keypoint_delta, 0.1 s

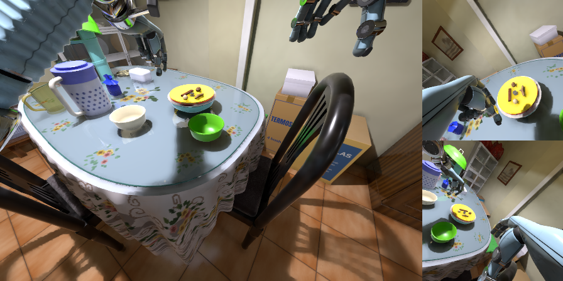R 186 29 283, 0 100 0, -18 0 98, 108, tips 16 23 126, 25 155 127, 7 155 127, -11 156 122, -28 156 103. L -160 133 493, 0 100 -2, -10 -2 -100, 12, tips 17 -62 127, 16 -112 127, 7 -70 82, -9 -63 72, -20 -60 63. Camera 335, 0 67 74, 100 0 0

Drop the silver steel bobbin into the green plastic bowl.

R500500500500500500500500500 L526519543500500508502499499t499500500i500503500m500502498r499500498l501500498
